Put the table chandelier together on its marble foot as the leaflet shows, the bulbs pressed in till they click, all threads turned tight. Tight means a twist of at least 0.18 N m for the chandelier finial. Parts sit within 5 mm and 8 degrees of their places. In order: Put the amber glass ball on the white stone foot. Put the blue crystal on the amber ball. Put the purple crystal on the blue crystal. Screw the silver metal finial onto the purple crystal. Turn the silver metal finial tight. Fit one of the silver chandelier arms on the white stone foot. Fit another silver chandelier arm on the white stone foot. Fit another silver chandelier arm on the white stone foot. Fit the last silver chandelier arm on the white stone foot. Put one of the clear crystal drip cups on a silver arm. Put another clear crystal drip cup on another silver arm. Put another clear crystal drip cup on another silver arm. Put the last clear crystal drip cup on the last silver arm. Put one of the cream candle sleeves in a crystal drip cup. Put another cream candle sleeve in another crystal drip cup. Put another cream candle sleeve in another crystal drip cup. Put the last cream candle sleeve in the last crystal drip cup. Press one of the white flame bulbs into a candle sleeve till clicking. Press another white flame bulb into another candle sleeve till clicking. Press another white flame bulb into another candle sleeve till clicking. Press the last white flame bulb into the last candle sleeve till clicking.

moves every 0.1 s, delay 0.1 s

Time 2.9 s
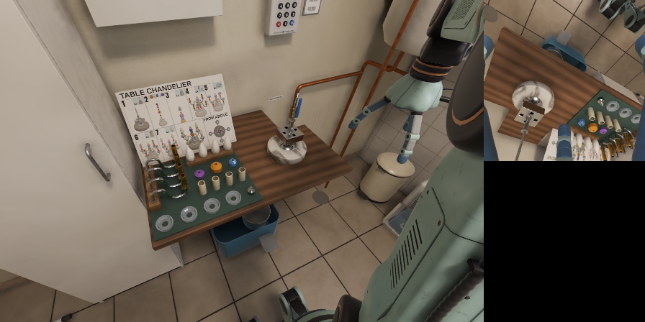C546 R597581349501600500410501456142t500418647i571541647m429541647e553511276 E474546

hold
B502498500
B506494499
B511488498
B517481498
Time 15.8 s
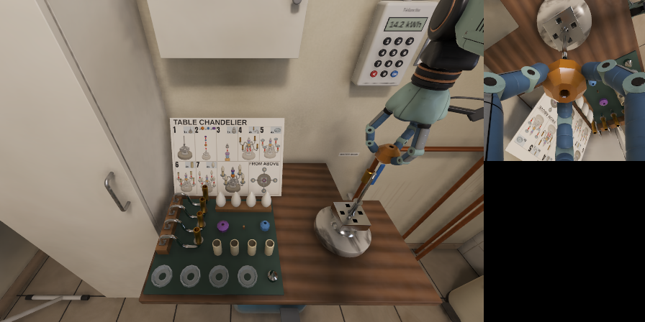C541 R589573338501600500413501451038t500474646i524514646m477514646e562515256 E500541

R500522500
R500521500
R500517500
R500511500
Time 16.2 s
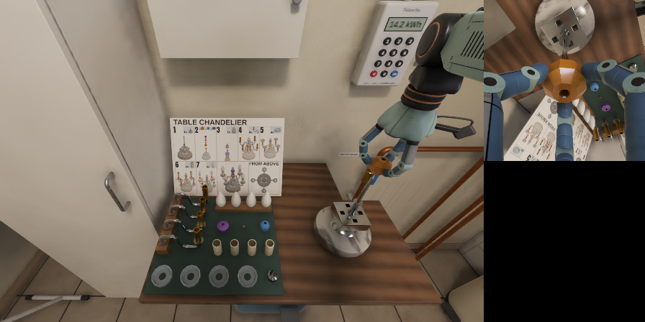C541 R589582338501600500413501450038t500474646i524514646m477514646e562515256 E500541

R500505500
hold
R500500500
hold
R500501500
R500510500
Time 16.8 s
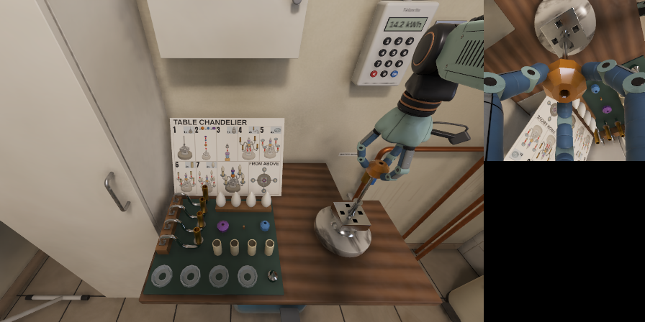C541 R589583338501600501413501450038t500474646i524514646m477514646e562515256 E500541

R500521500
R500529500
R500533500
R500534500
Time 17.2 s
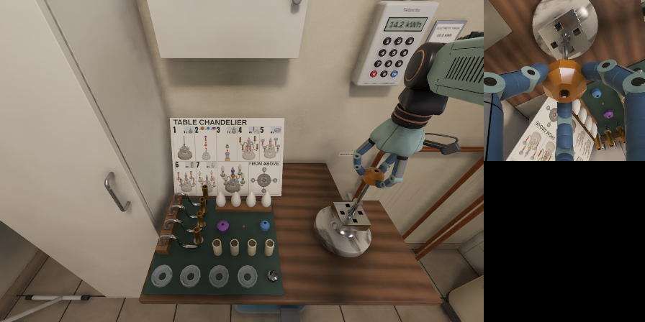C541 R589593338501600501413501450038t500474646i524514646m477514646e563515258 E500541

R500533500
R500529500
R500525500t500512495i485492494m514491494
R500514500t500504498i495497498m505497498
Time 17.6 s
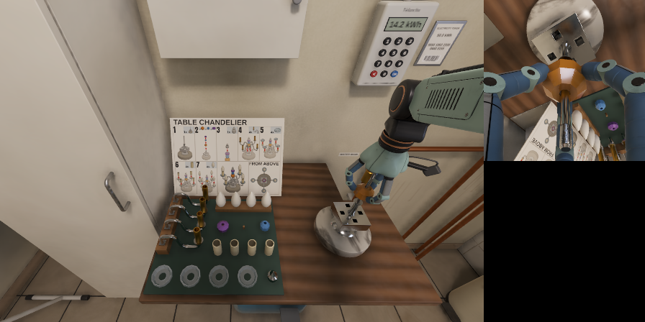C541 R589607338501600500413501450038t500474646i524514646m477514646e563517261 E500541

R500504500t500499500i501500500m499500500
Rt500497500i503501500m497502500
Rt500495500i504502500m496502500
Rt500492500i506504500m494504500
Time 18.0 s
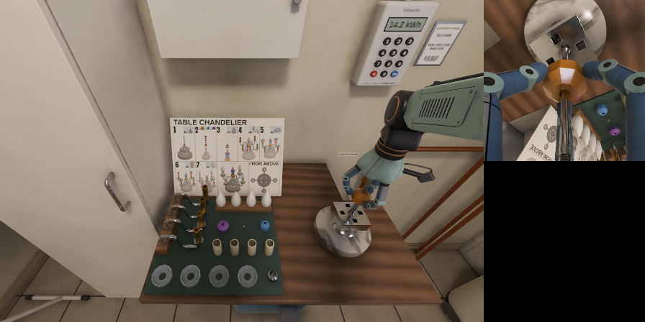C541 R589610338501600501413501450043t500472646i527515646m474515646e564517261 E500541

Ri504503500m495503500
Ri502501500
R500498500t500499500m499500500
R500488500
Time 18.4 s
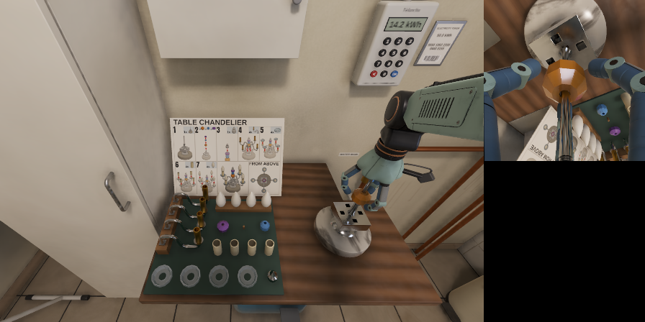C541 R589610338501600501413501450055t500464646i531518646m469518646e563517261 E500541

R499478500
R493478504
R484483509500501500500t500504500i496498500m504498500
R470493515500503500500
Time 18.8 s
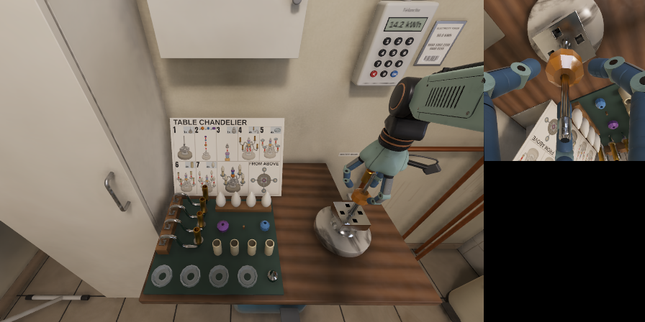C541 R586601340501600501413501451055t500464646i531518646m469518646e562516260 E500541

R457503518500504500500t500504500
R451511517500504500500t500501500m501499500
R450517513500505501500t500506499i492495498m508495498
R451522508500506501500t500502499i497498499m503498499
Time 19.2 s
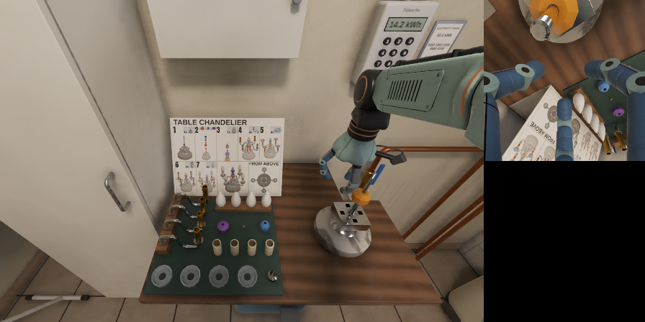C541 R568603347502600501410502456047t500469646i527516646m473516646e559518264 E500541

R451526503500506501500t500509498i490494497m510494497
R453530499500506501500t500499501i502502501m498501501
R455532497500506501500i503502502m497502502
R458534493500506501500
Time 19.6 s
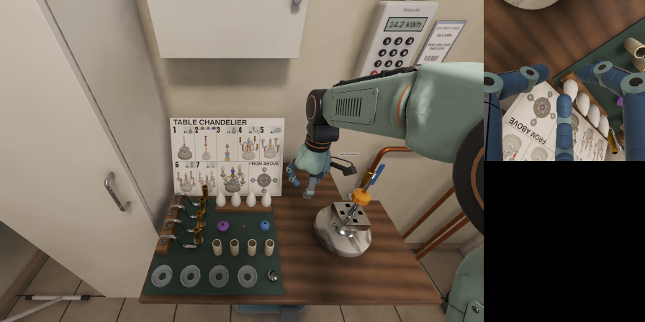C541 R547615348501600500407501464034t500474646i521512645m479512645e554520269 E500541

R460537490500506501500
R464539489500505501500
R469540489500504501500
R479533491
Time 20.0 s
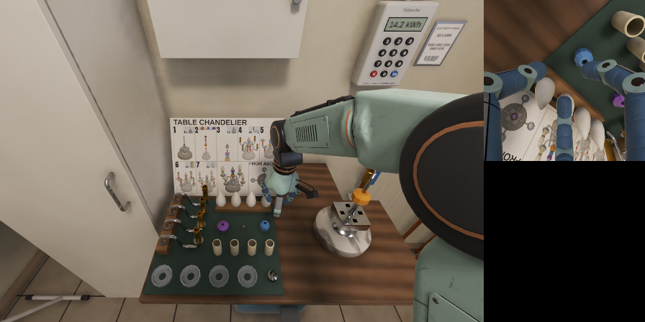C541 R530632344501600500404501472042t500471647i525515647m475515647e548524275 E500541

R489523494501502500500
R495513497
R499506499
hold
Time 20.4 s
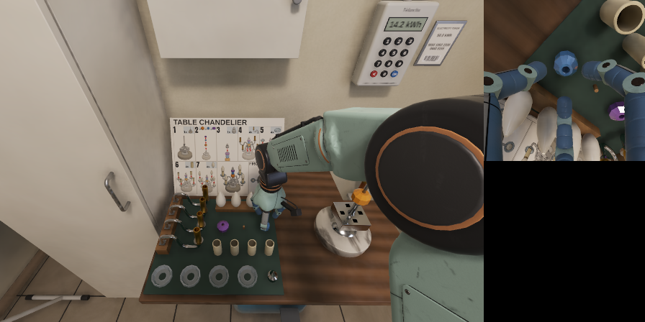C541 R526641342501600501403501474042t500471647i525515647m475515647e546526277 E500541

R500501500
hold
R500500500
R501501500
R500508500
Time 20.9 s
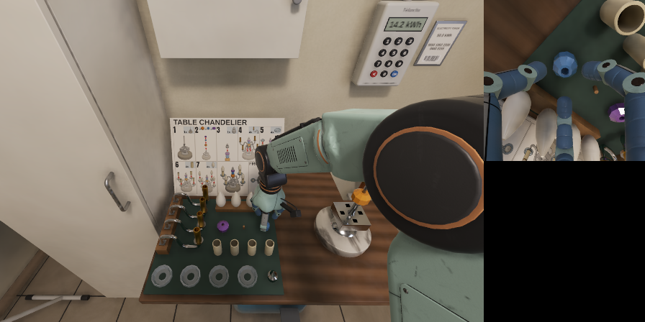C541 R526641342501600501403501474042t500471647i525515647m475515647e546526277 E500541

R499516500
R500520500499500500500
R500518500
R500512499
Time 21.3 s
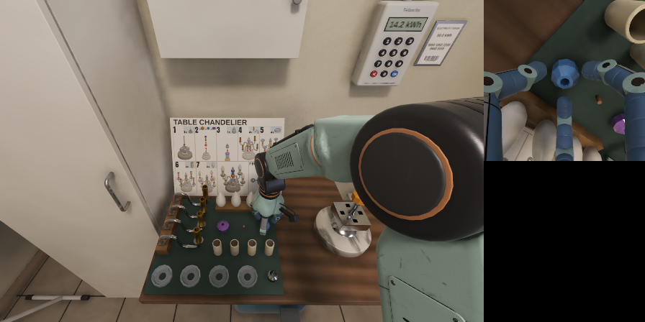C541 R526649342501600500403501474042t500471647i525515647m475515647e545529281 E500541

hold
R500500500
Rt500505500i495497500m505497500
hold
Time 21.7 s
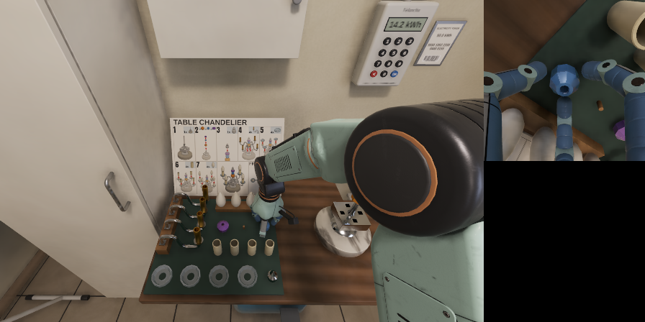C541 R526650342501600500403501474041t500472647i525514647m475514647e545529281 E500541

Rt500505500
Rt500505500i495497500m505497500
Rt500505500i495497500m505497500
Rt500505500i495497500m505497500
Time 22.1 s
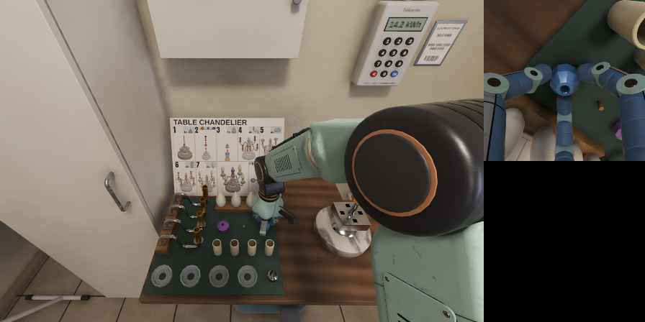C541 R526650342501600500403501474029t500478647i520511647m480511647e545529281 E500541

Rt500501500i498498499m502499499
Rt500507497i490494495m510494495
Rt500513494i483490490m517490490
Rt500517491i478488487m521488487
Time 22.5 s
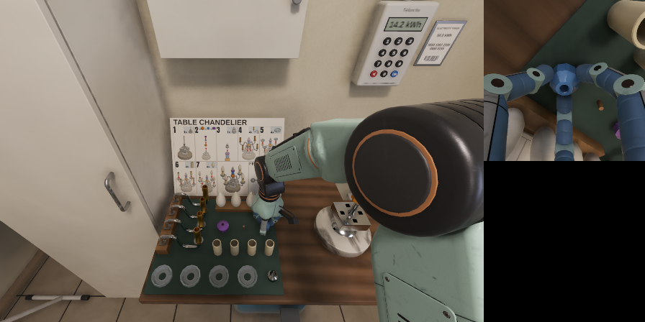C541 R526650342501600500403501474026t500479647i518510647m482510647e545529281 E500541

R500498500t500516492
R501487500i480488488m520489489
R502473500
R509460499
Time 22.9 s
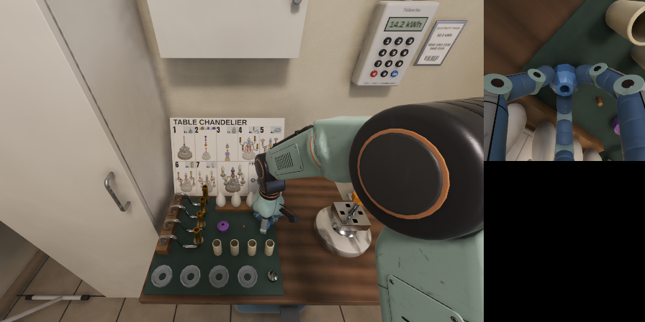C541 R526644342501600500403501474025t500480646i518510647m482510646e546527278 E500541

R517452499
R524451499
R529452499
R533454498
